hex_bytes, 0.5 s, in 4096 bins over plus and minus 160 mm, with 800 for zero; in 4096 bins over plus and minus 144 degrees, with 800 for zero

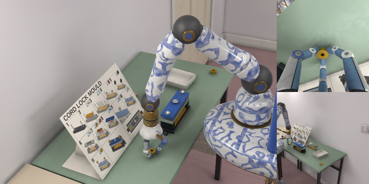R -7 1192 1275, -1 100 0, -100 -1 -5, 25, tips 0 -20 147, 17 10 146, -19 11 146. Base. Camera 1209, -3 57 82, 100 5 0

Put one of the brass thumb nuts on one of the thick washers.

7247815CF8008007A5ECB80080C7FA80080080080D7F87FF800800800
